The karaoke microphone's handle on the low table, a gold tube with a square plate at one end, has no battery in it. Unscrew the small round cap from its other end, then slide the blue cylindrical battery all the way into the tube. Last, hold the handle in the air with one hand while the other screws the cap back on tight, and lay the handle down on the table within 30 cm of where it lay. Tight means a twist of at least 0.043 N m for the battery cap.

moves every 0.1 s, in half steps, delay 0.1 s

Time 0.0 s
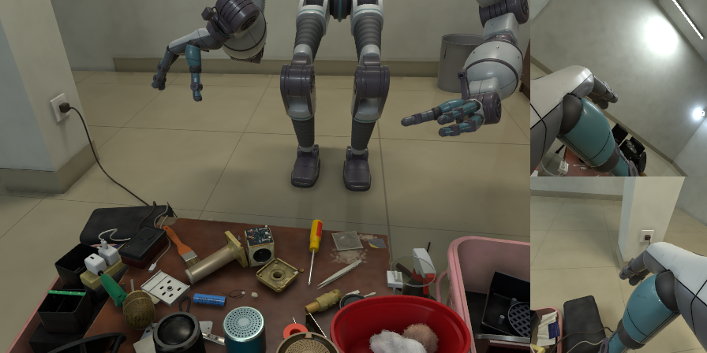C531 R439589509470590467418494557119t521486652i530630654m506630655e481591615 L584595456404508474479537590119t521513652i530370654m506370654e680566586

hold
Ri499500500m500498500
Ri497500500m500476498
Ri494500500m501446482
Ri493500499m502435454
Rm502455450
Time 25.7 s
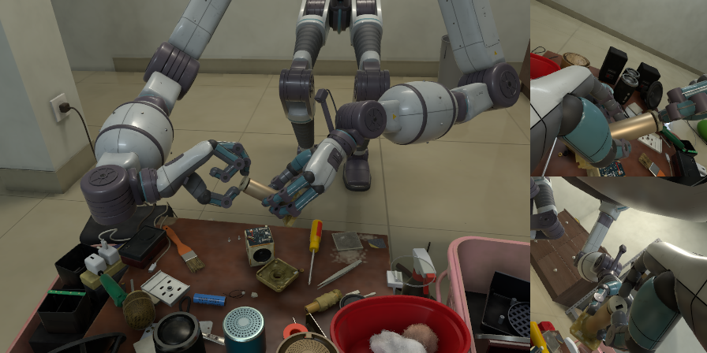C531 R485608421584554504547425547013t524535633i526580635m509556580e437578509 L500617422417555497497500600024t521466653i530420654m505422654e642599510

R498500500
hold
hold
hold
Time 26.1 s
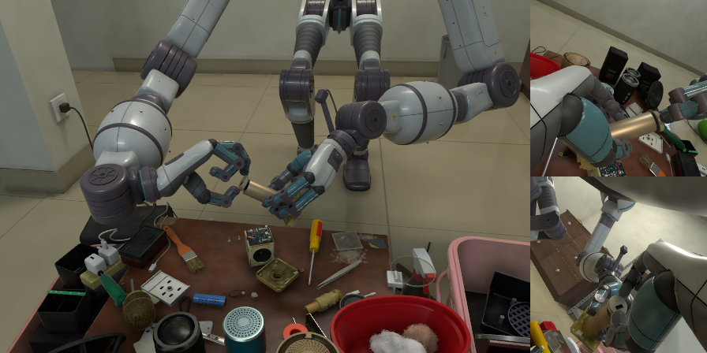C531 R485608421584555504547425547013t524535633i526580635m509556580e436577509 L500618422417555497497500600024t522466653i530420654m505422654e642599510

R488490499503506503500
R473482500509514506500
R454470501512524509500
R448466502516532510500
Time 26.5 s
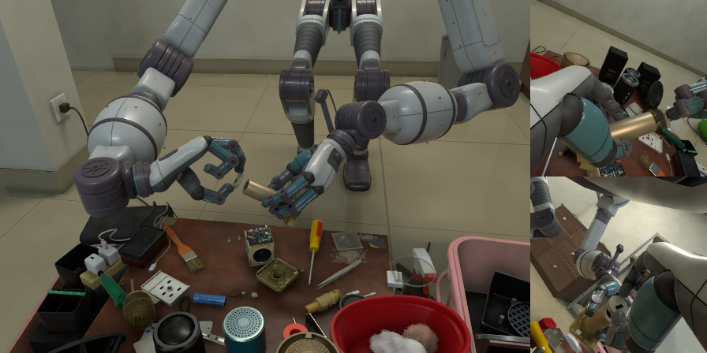C531 R482606421582557501552425541013t524535633i526580635m509556580e434577511 L500618422417555497497500600024t522466653i530420654m505422654e642599510

R447474500520540511500e439496576
R453488499522544511500
R464508497523546514500
R474524498523546514500
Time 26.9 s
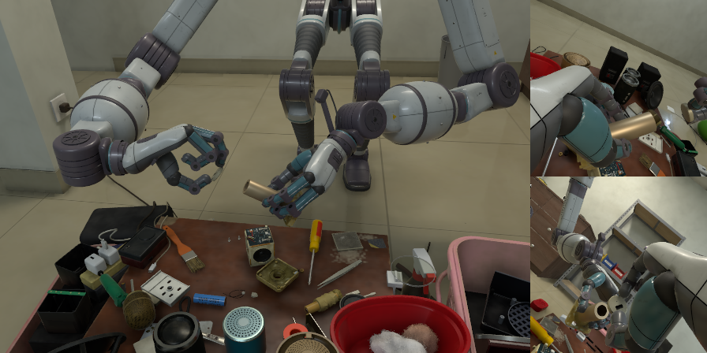C531 R470602419573567487568427510013t524535633i526580635m509556580e420576529 L500618422417555497497500600024t522466653i530420654m505422654e642599510

R484536496523546514500
R487542495521546513500 L500500500
R491544494521546515500
R491546494521546515500e474494564
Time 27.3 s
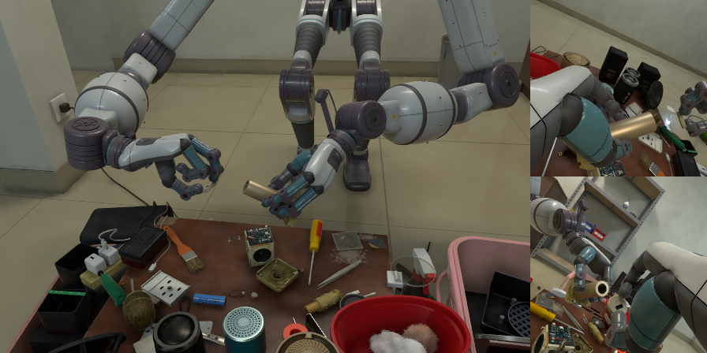C531 R467611418560577478573436476013t524535633i526580635m509556580e415577542 L500618422417555497497500600024t522466653i530420654m505422654e642599510

R491546494523546516500t501504499m500500499e472488557
R491546494523546516500e471484551
R492546492523546516500e472480541 Lt503464487i500522492
R491546494521546515500e468472531
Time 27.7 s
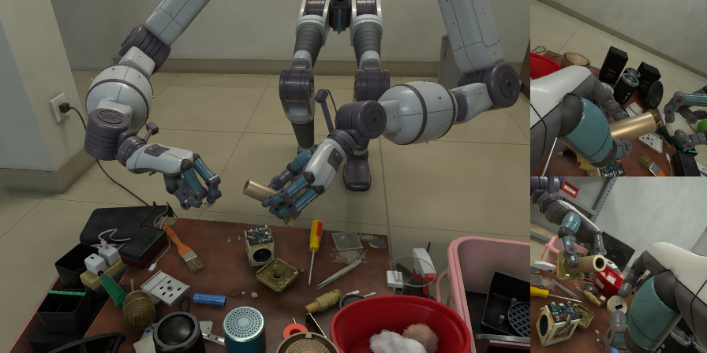C531 R465620416544587476567451444013t525534634i526580635m509556579e409574551 L500618422417555497496500600024t522466653i530420654m505422654e642599510

R492546492521546515500
R492546492521546515500
R494544490521544515500
R496542493519540515500
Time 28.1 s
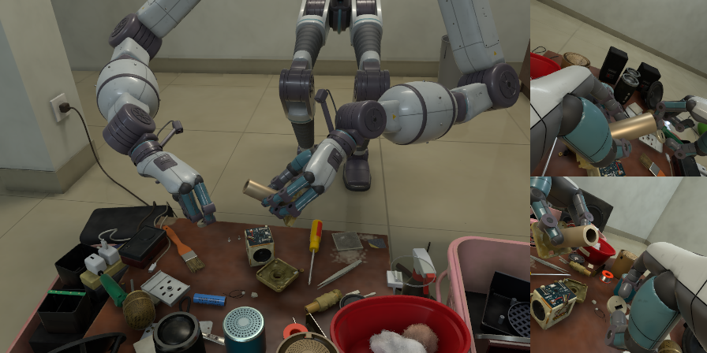C531 R462629415529593478552465422013t525534634i526579635m509556579e405569553 L500618422417555497496500600024t522466653i531420654m505422654e642599510

R498544491519540515500
R498552491521542517500
R506564491522544518500
R512576493522544518500
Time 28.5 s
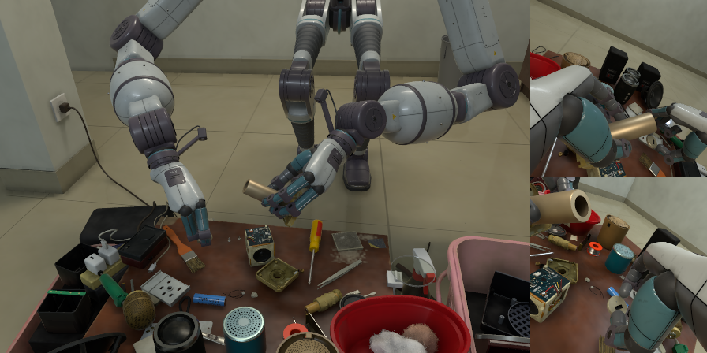C531 R461639413515598486531482407013t525534634i526579635m509556579e406570551 L500618422417555497496500600024t522466653i531420654m505422654e642599510

R515578495521542517500
R517574498517536514500
R515558497513526513500
R513542499508518510500
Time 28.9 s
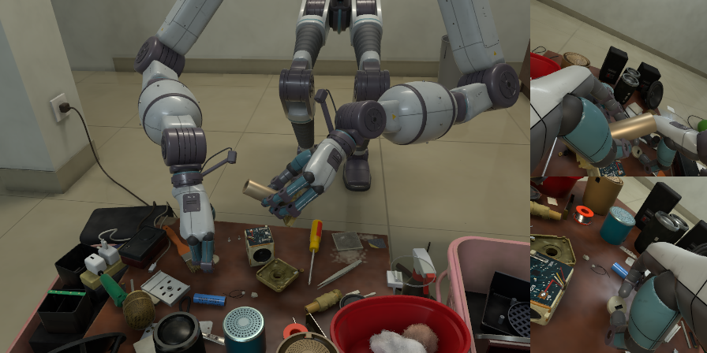C531 R464655413503600498504498400013t525534634i526579635m509556579e423586548 L500618422417555497496500600024t522466653i531420654m505422654e642600510

R508522500504510507500
hold
R500502500
R500502500
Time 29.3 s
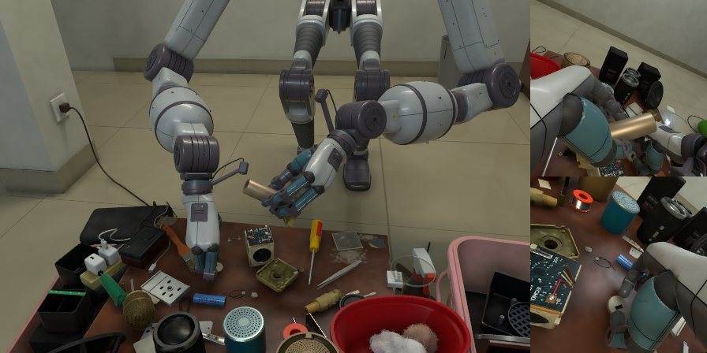C531 R465657413500600500500500400013t525534634i526579635m509556579e426588547 L500618422417555497496500600024t522466653i531420654m505422654e642599510

hold
hold
hold
R500502500
R500506500
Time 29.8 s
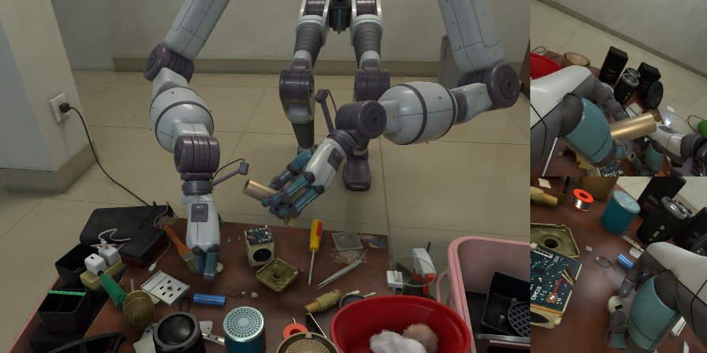C531 R464658413500600500500500400013t525534634i526579635m509556579e427588547 L500618422417555497496500600024t522466653i531420654m505422654e642599510

R500510500
R500500500
hold
hold
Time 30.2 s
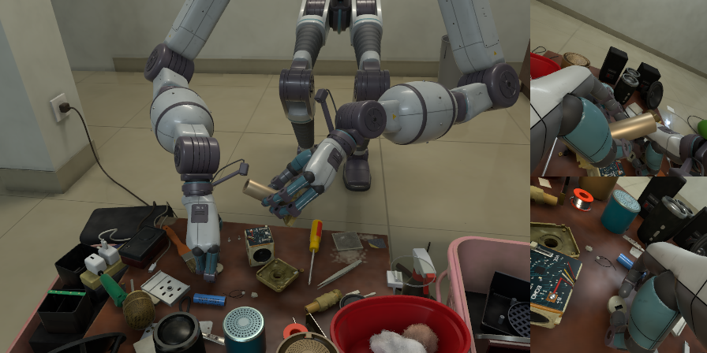C531 R464658413500600500500500400013t525534634i526579635m509556579e427589547 L500618422417555497496500600024t522466653i531420654m505422654e642599510

hold
hold
hold
Rt501504498 L500500500500500502500
R500498500t500502499i500498499
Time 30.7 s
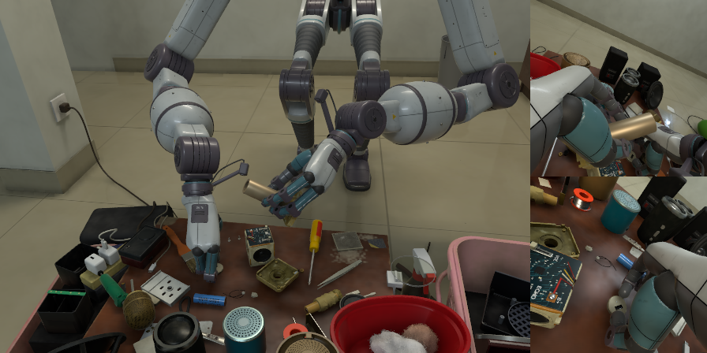C531 R464658413500600500500500400013t525534634i526579635m509556579e427589547 L500618422417555497496500600024t522466653i531420654m505422654e642600510

R500482500t499500500i500501500 L500502500501500504500
R499464498500502498500t500499500 L502500500501500506500
R492448482500504492500i500501500 L502500500500500508500
R486448464500508484500t500498500i500502500m500499504 L502500500498500508500
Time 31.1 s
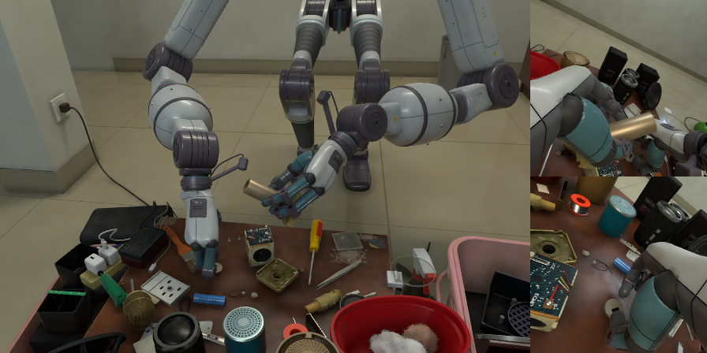C531 R464652412502600500498500400014t525533634i526580635m509556579e425587546 L500618422414552497497500600024t522466653i531420654m505422654e642600512

R476468439498514473500t499497500i499505500m500498508 L500502498498500510500
R471494425496518464500t499498500m500498509 L502502499500500508500
R470508427496518464500m500500508 L500502500500500508500
R475508441497514470500m500501506 L500502500501500506500
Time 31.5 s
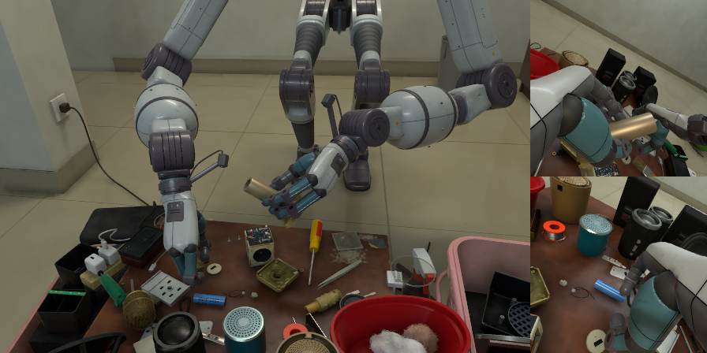C531 R460649398524597497488500401018t524531634i525585635m509554589e427587538 L500618422412546497497500600024t522466653i531420654m505422654e642601514

R483506459496510481500
R488504472497508487500 L500500500500500502500
R495504486 L500500500500500502500
hold
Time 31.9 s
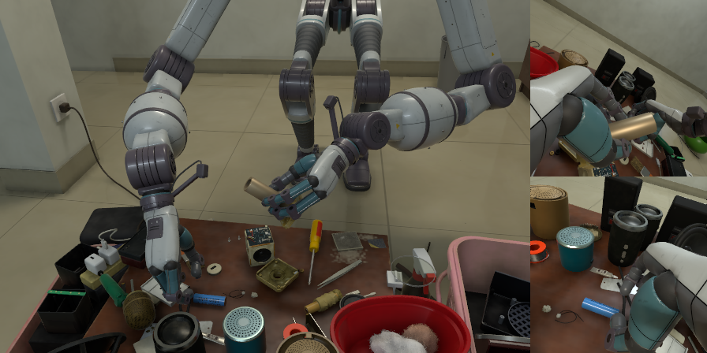C531 R458649392534594495483501402019t524531634i525585635m509555592e430587534 L500618422411545497497500600024t522466653i531420654m505422654e642601515

Rm500500501
hold
hold
R506520499t500501500
R513540497t501504499i501497499m500500499
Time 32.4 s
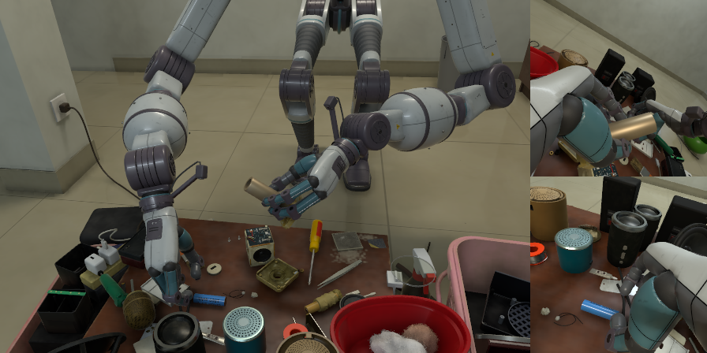C531 R458650391534594494482500402019t524531634i525585635m509555593e430587534 L500618422410544497497500600024t522466653i531420654m505422654e642601515

R515546497t500502500i500499500m499500500e516508492
R509534496t500502499i500498499 Lt503465487m502515493
R507522498t500505498i500495498m500499497
R507514498t500499500i500500501m501500500
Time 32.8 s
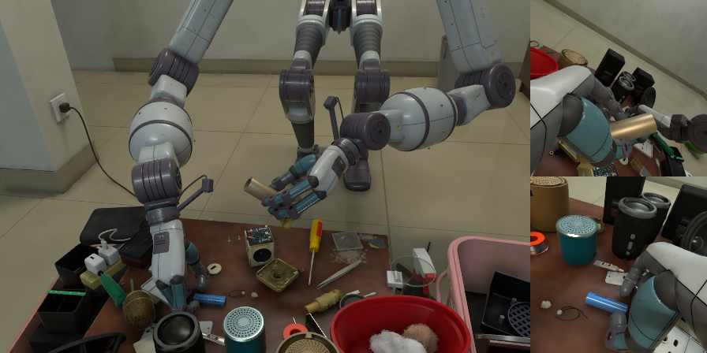C531 R460657391534594495483501402014t524534633i526583634m508555593e433588532 L500618422410544497497500600024t522466653i531420654m506422654e642601515

Rt500501500i500498500m500500499
R500502500t500498501i500502501m500500502
hold
Rt500502501i500497501
Rt500504500
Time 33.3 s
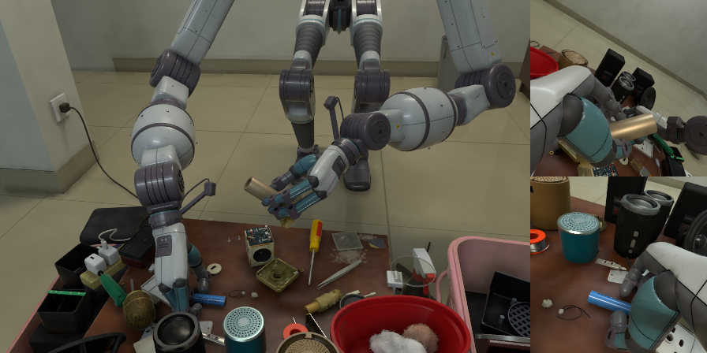C531 R461659391534594494482500402013t524534633i526582635m509554593e434589532 L500618422410544497497500600024t522466653i531420654m506422654e642601515

Rt500504500i500495500
Rt500503500i501495500
Ri501495500
Rt500502500i501495500
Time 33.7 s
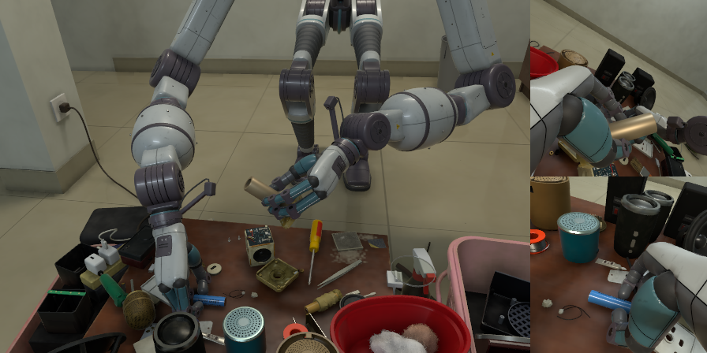C531 R461659391534594494482500402006t524539633i527576636m509554593e434589532 L500618422410544497497500600024t522466653i531420654m506422654e642601515

Rt500498500i500498500
Rt501506496i501493496m500500498
Rt502515493i503486492m500499496
Rt503521490i504482489
